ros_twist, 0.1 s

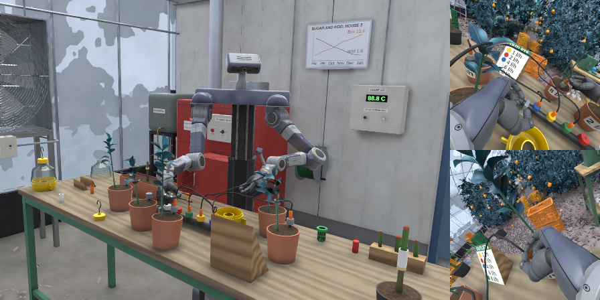R 760 -119 178, 44 84 -32, 89 -47 0, 0, tips 17 42 106, 19 55 108, 6 45 63, -10 43 56, -22 42 51. L 582 97 172, 25 -80 -55, -95 -30 0, 13, tips 17 -27 107, 17 -67 108, 7 -44 74, -10 -40 66, -21 -39 59. Base. Camera 2078 326 624, -97 -19 -18, -20 98 3

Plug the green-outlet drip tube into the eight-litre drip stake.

right_twist: {linear: {x: 0.000, y: 0.000, z: 0.000}, angular: {x: 0.00, y: 0.00, z: 0.00}}
right_gripper: {position: 0.003}
right_thumb: {thumb_x: -0.010, thumb_y: -0.122, thumb_z: 0.040}
right_index: {index_x: -0.020, index_y: 0.110, index_z: 0.030}
right_middle: {middle_x: 0.000, middle_y: 0.019, middle_z: 0.004}
right_ring: {ring_x: 0.000, ring_y: -0.012, ring_z: 0.043}
right_little: {little_x: -0.001, little_y: -0.010, little_z: 0.041}
left_twist: {linear: {x: 0.000, y: 0.000, z: 0.000}, angular: {x: 0.00, y: 0.00, z: 0.00}}
left_gripper: {position: 0.013}
left_thumb: {thumb_x: 0.000, thumb_y: 0.000, thumb_z: 0.000}
left_index: {index_x: 0.000, index_y: 0.000, index_z: 0.000}
left_middle: {middle_x: 0.000, middle_y: 0.000, middle_z: 0.000}
left_ring: {ring_x: 0.000, ring_y: 0.000, ring_z: 0.000}
left_little: {little_x: 0.000, little_y: 0.000, little_z: 0.000}
cmd_vel: {linear: {x: 0.000, y: 0.000}, angular: {z: 0.00}}
